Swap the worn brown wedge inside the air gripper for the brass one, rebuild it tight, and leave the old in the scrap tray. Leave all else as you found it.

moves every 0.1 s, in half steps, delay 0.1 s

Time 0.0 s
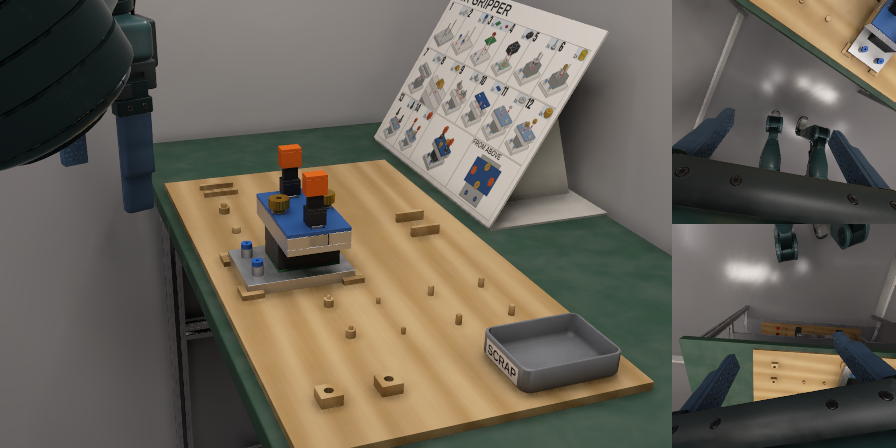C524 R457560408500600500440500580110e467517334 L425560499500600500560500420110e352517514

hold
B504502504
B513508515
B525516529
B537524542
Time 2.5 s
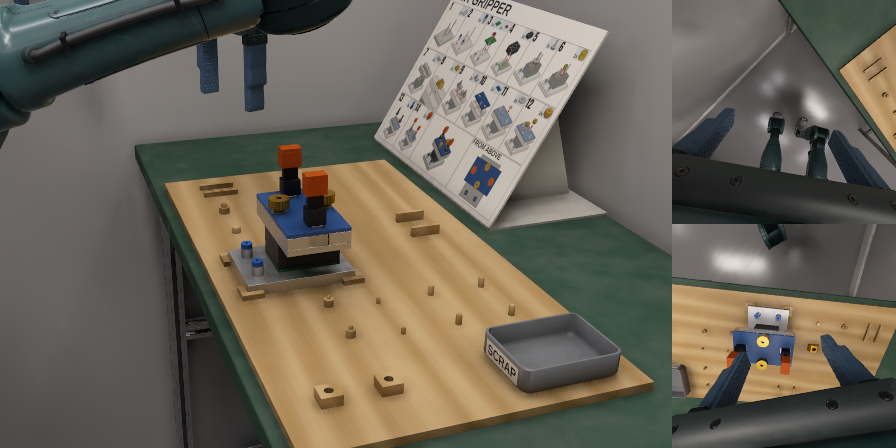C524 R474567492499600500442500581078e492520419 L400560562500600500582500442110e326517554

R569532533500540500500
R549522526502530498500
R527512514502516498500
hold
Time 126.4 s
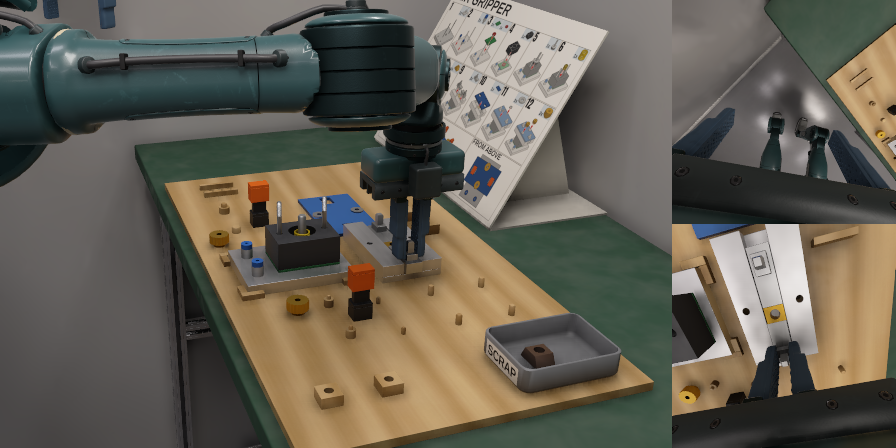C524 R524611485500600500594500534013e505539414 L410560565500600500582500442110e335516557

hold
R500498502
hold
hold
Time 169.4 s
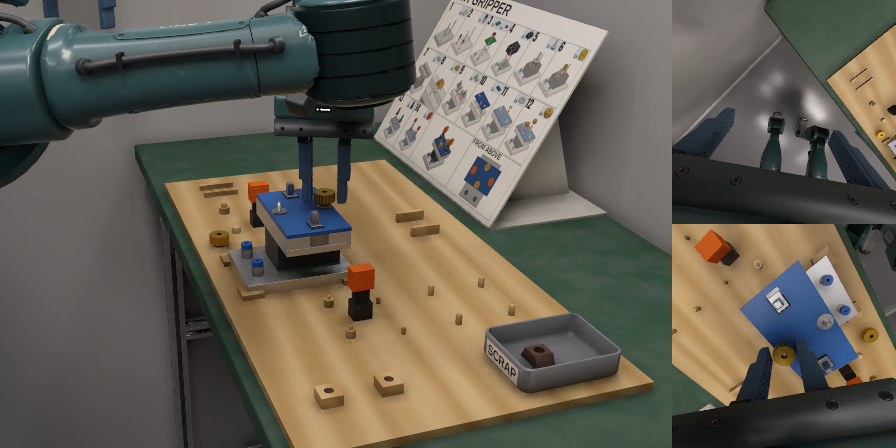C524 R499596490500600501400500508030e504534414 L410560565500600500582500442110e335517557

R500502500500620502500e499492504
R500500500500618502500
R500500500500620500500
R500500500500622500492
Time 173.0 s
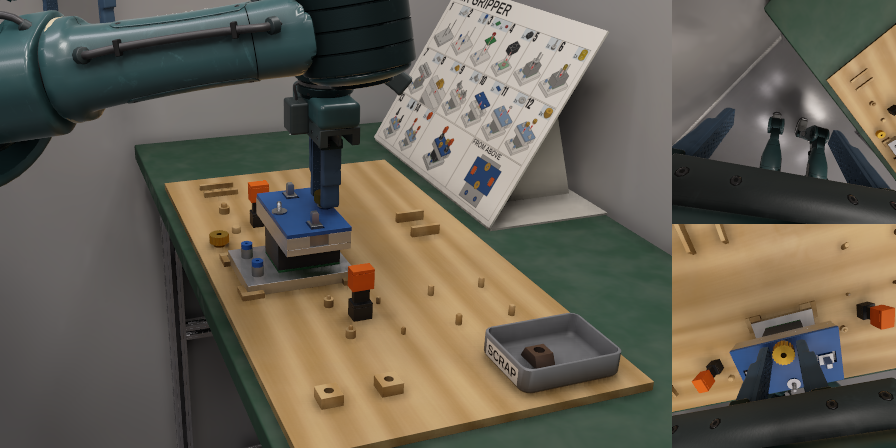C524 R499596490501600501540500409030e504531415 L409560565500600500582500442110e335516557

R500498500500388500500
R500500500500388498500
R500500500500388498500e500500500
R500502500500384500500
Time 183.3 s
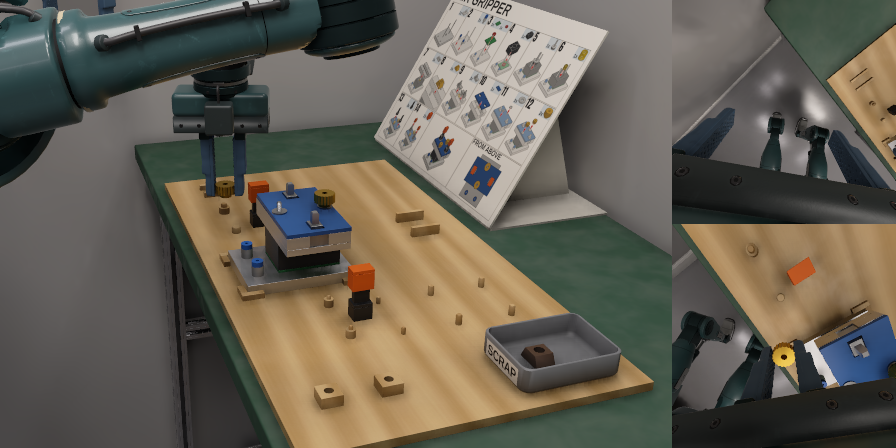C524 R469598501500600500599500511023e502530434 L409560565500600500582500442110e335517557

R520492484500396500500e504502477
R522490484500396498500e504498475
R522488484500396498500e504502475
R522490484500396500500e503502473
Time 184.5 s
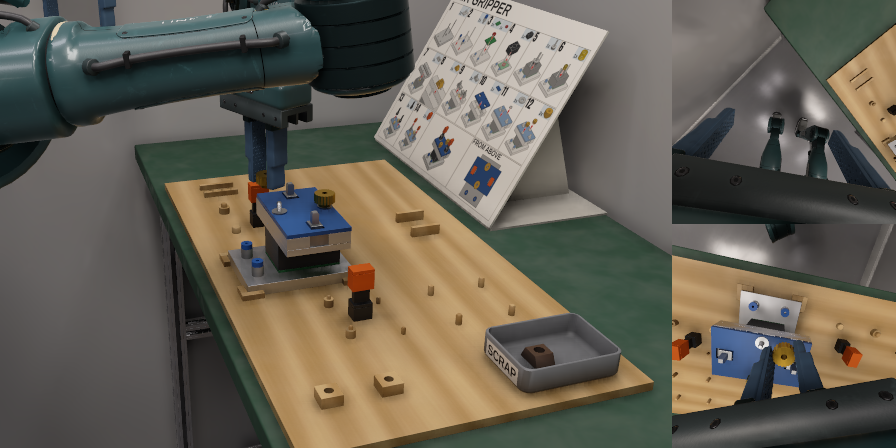C524 R482591491500600500425500566023e504533419 L410560565500600500582500442110e335517557

R516492487500418500500
R512494490500440498500
R507496495500466498500
hold
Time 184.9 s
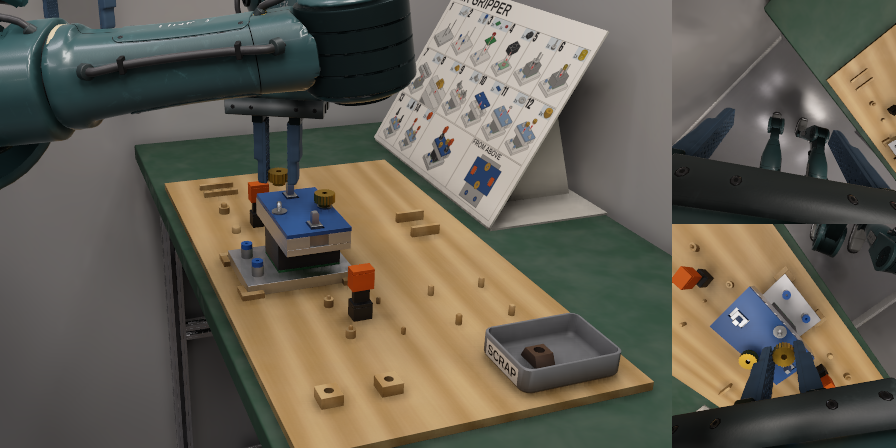C524 R486590488500600501401500510023e504533414 L410560565500600500582500442110e335517557

hold
R498500500500500500500
R498500500500498500500
R499506494500490500500
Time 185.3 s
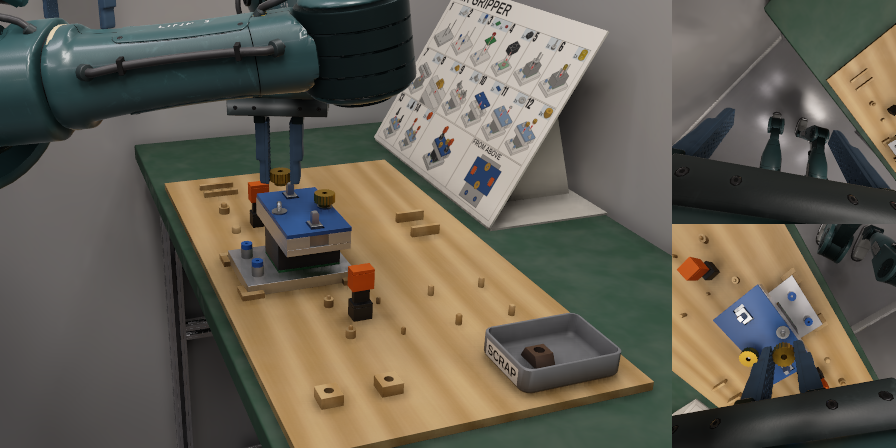C524 R486590488501600500400501505023e504533414 L409560565500600500582500442110e335517557

R500514488500484500500
R500518486500484500500
R498518488500488500500
R499520494
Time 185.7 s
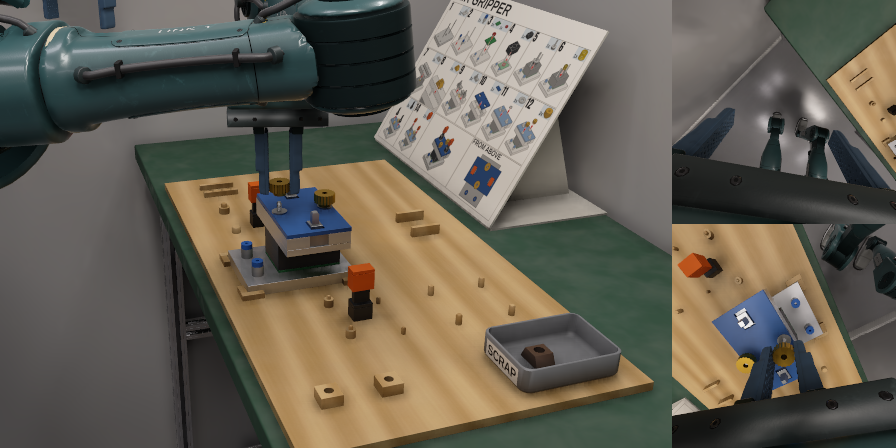C524 R486592485501600500400501495023e504535412 L410560565500600500582500442110e335517557

R500522498
R500514500
hold
R500500500500500500500
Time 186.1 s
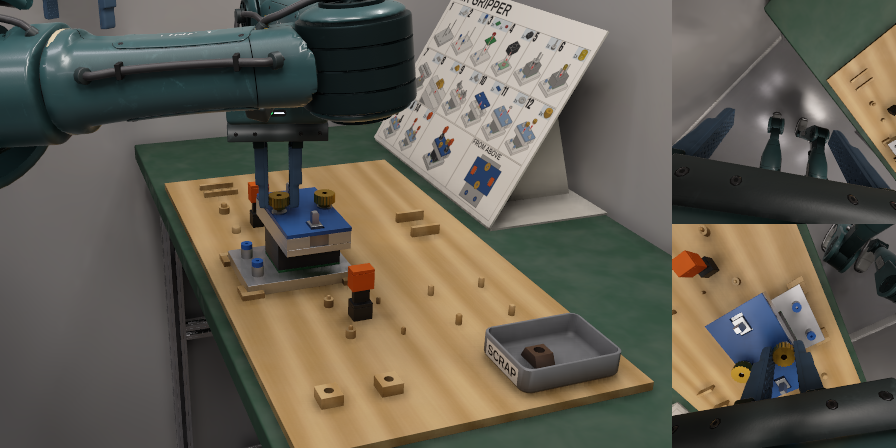C524 R485596485500600500400501493023e504536412 L410560565500600500582500442110e335517557

hold
R500500500500508500500
R500500500500550500500
R500500500500594500500e500494500
R500500500500614502500
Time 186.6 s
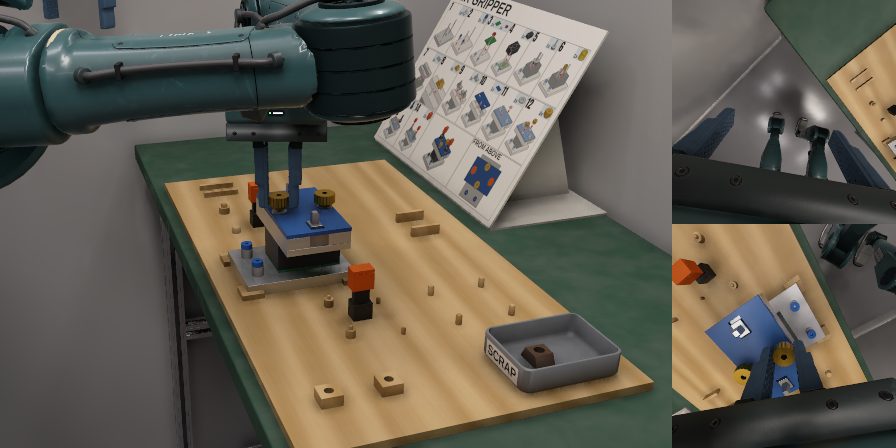C524 R485596485501600500400500509023e504536412 L409560565500600500582500442110e335517557

R500500500500618502500
R500500500500620502500e500496498
R500500500500620502500
R500500500500620502500
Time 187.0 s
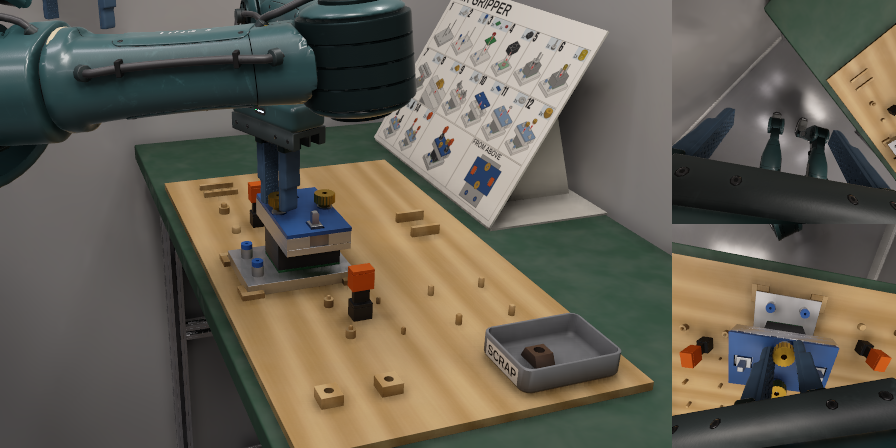C524 R485596485501600500442500581023e504535412 L409560565500600500582500442110e335517557

R500500500502622502500
R500500500502620500500e499494496
R500498500500620500500
R500498500500618502500
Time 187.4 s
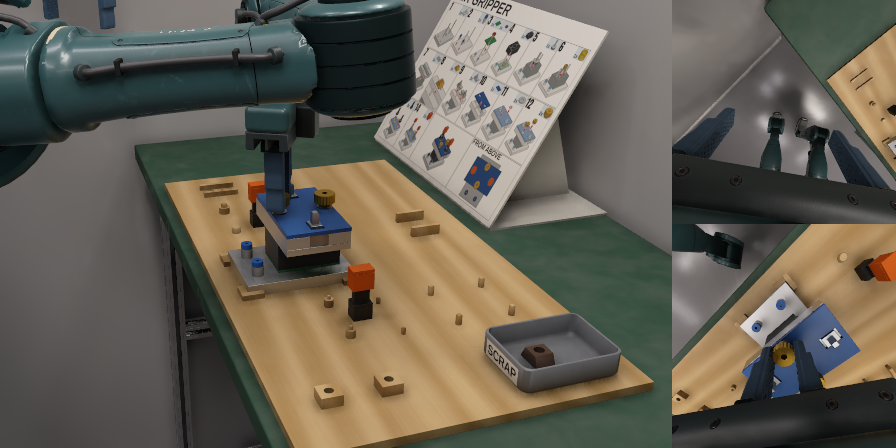C524 R485596485500600500527500596023e504535412 L409560565500600500582500442110e335517557

R500498500502620500504e500498498
R500498500500622500500
R500498500500620500500e500492498
R500498500500618500500
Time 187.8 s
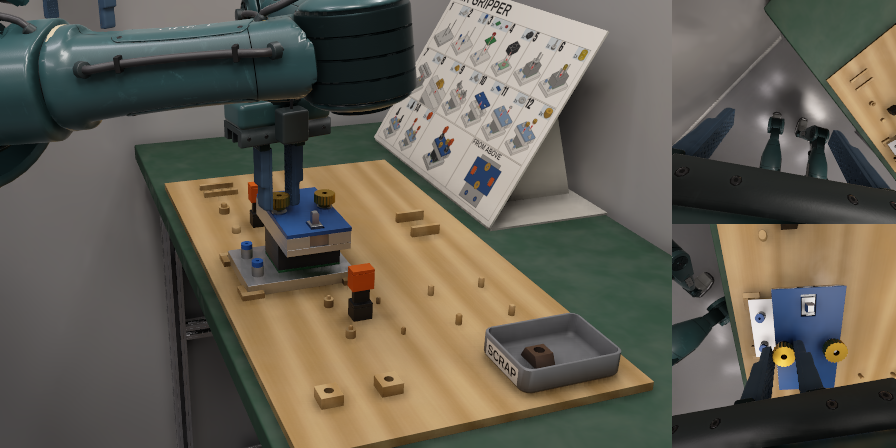C524 R486596485500600500592500539023e504535412 L410560565500600500582500442110e335516557

R500498500500622500500
R500498500500622500500
R500498500500622502500e499492496
R500498500500620502500
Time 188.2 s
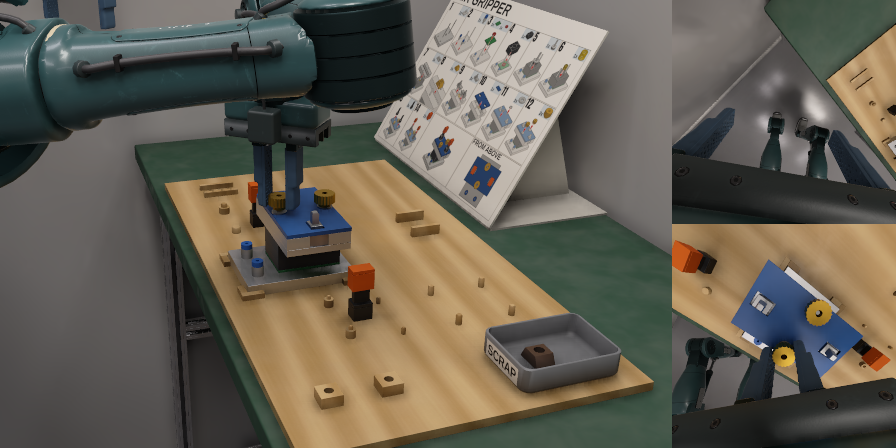C524 R486596485500600500588500453023e504534412 L410560565500600500582500442110e335517557

R500498500500620500500
R500498500500620500500
R500498500500620500500e500494498
R500498500500620500500
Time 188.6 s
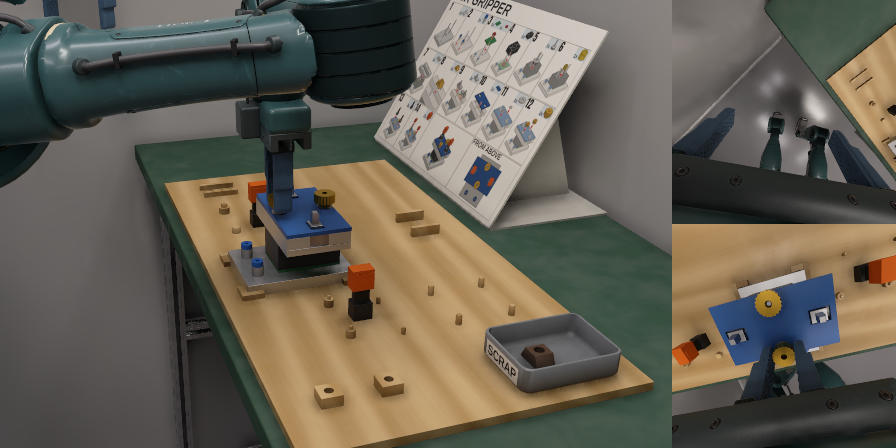C524 R486596485500600500520500402023e504533412 L410560565500600500582500442110e335517557

R500498500500620500500
R500498500502622502500e498492498
R500498500502612500510
R500498500500570500507
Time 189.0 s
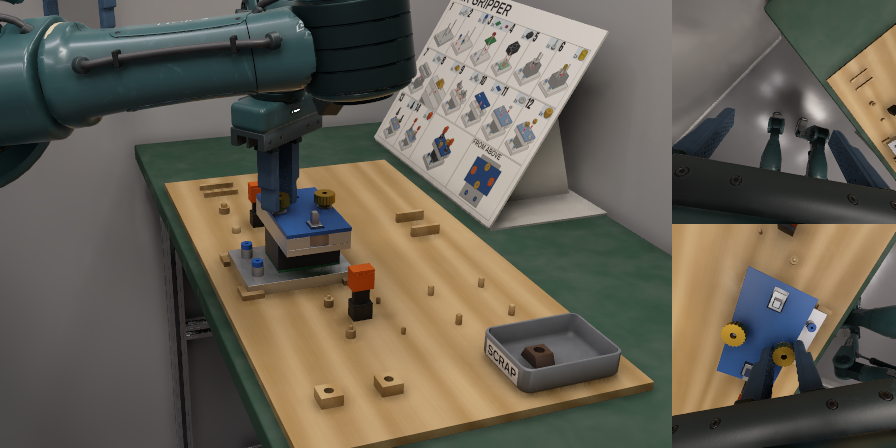C524 R486596485500600500436500423023e504532412 L410560565500600500582500442110e335517557

R498500500500518500500
R500502500500454500500
R500500500500404500500
R500500498500384500500
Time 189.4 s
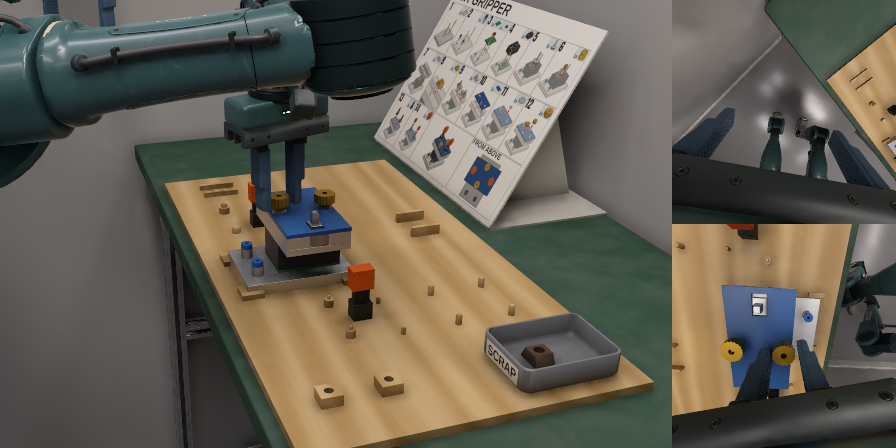C524 R485596485501600500424501435030e504532412 L409560565500600500582500442110e335517557

R500500498500382500500e500498498
R500500500500378498500
R500500502500378498500
R500502500500380500500
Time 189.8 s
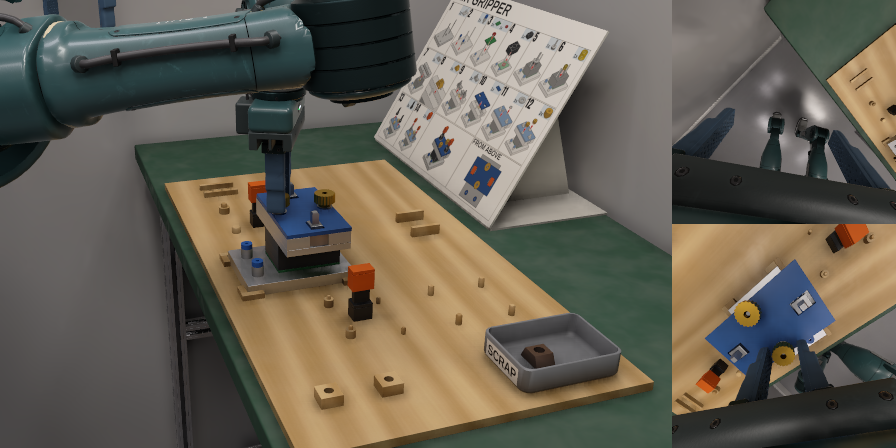C524 R486596485500600501501501400030e504532412 L410560565500600500582500442110e335516557

R502500500500380500500
R500500500500380498500e500500500
R500500500500380498500
R500498500500380500500
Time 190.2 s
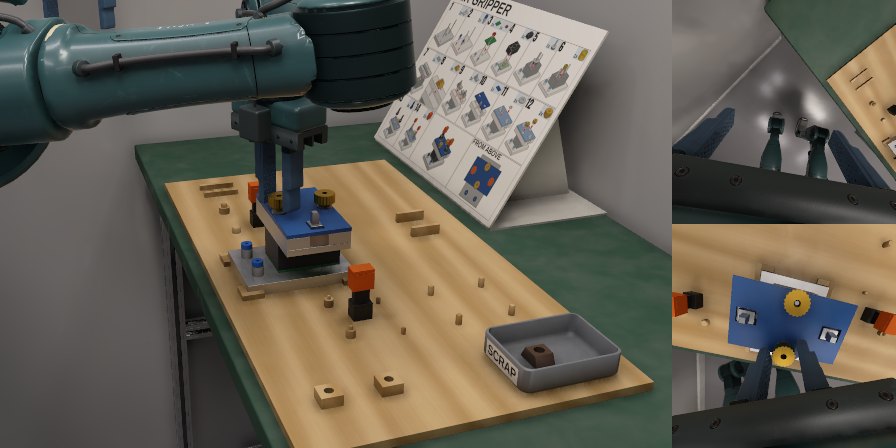C524 R486596485501600500579500438030e504534412 L410560565500600500582500442110e335517557

R500500500500380500500e500502500
R500500500500378500500
R500500500500378500500
R500500500500380500500e500500500
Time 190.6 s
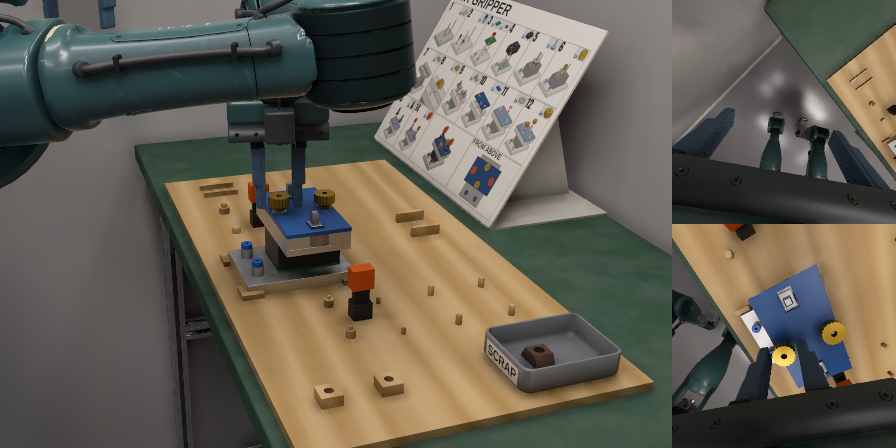C524 R485596485500600500597500523030e504534412 L410560565500600500582500442110e335517557

R500500500500378498500
R500500500500380498500
R500500498500378500500
R500500500500380500500e500498498
